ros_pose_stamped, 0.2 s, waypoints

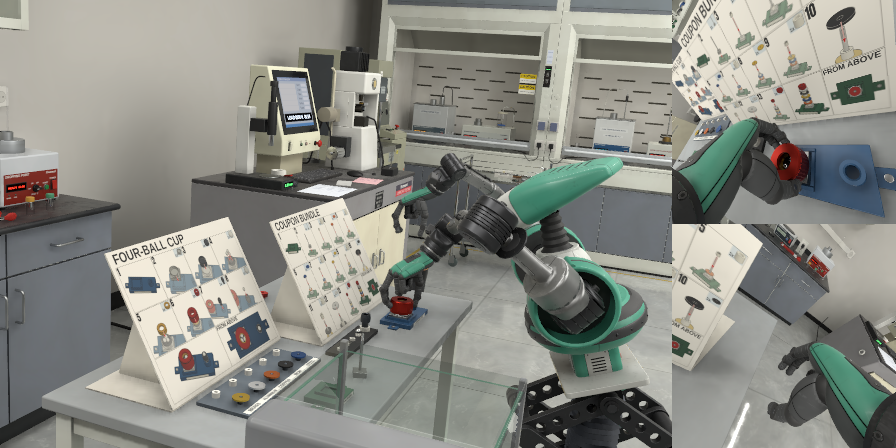R 482 -289 173, 1 1 -100, 94 -35 0, 50, tips 15 14 125, 24 80 126, 6 80 126, -10 40 66, -21 39 60. L 479 26 53, 0 0 -100, -95 -30 0, 50, tips 16 -13 124, 24 -78 126, 6 -77 125, -10 -41 57, -22 -41 52. Base. Camera 433 1820 612, 12 -97 -20, -99 -14 7
right_pose: {position: {x: 0.4821, y: -0.2886, z: 0.1727}, orientation: {x: -0.821, y: -0.570, z: -0.005, w: 0.002}}
right_gripper: {position: 0.0502}
right_thumb: {thumb_x: 0.0147, thumb_y: 0.0144, thumb_z: 0.1247}
right_index: {index_x: 0.0241, index_y: 0.0798, index_z: 0.1260}
right_middle: {middle_x: 0.0060, middle_y: 0.0795, middle_z: 0.1255}
right_ring: {ring_x: -0.0098, ring_y: 0.0402, ring_z: 0.0657}
right_little: {little_x: -0.0213, little_y: 0.0388, little_z: 0.0596}
left_pose: {position: {x: 0.4788, y: 0.0261, z: 0.0526}, orientation: {x: -0.808, y: 0.590, z: 0.002, w: 0.001}}
left_gripper: {position: 0.0499}
left_thumb: {thumb_x: 0.0157, thumb_y: -0.0128, thumb_z: 0.1244}
left_index: {index_x: 0.0243, index_y: -0.0780, index_z: 0.1256}
left_middle: {middle_x: 0.0062, middle_y: -0.0774, middle_z: 0.1251}
left_ring: {ring_x: -0.0097, ring_y: -0.0410, ring_z: 0.0568}
left_little: {little_x: -0.0216, little_y: -0.0411, little_z: 0.0517}
base: {forward: 0.0000, left: 0.0000, turn_left: 0.000}

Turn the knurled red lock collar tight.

right_pose: {position: {x: 0.4824, y: -0.2881, z: 0.1721}, orientation: {x: -0.820, y: -0.572, z: -0.004, w: 0.001}}
right_gripper: {position: 0.0503}
right_thumb: {thumb_x: 0.0147, thumb_y: 0.0141, thumb_z: 0.1247}
right_index: {index_x: 0.0241, index_y: 0.0791, index_z: 0.1260}
right_middle: {middle_x: 0.0060, middle_y: 0.0796, middle_z: 0.1255}
right_ring: {ring_x: -0.0099, ring_y: 0.0403, ring_z: 0.0655}
right_little: {little_x: -0.0210, little_y: 0.0389, little_z: 0.0596}
left_pose: {position: {x: 0.4793, y: 0.0273, z: 0.0514}, orientation: {x: -0.651, y: 0.759, z: 0.002, w: 0.001}}
left_gripper: {position: 0.0357}
left_thumb: {thumb_x: 0.0178, thumb_y: -0.0479, thumb_z: 0.1155}
left_index: {index_x: 0.0225, index_y: -0.0606, index_z: 0.1225}
left_middle: {middle_x: 0.0055, middle_y: -0.0604, middle_z: 0.1209}
left_ring: {ring_x: -0.0106, ring_y: -0.0416, ring_z: 0.0562}
left_little: {little_x: -0.0211, little_y: -0.0409, little_z: 0.0517}
base: {forward: 0.0000, left: -0.0002, turn_left: 0.000}
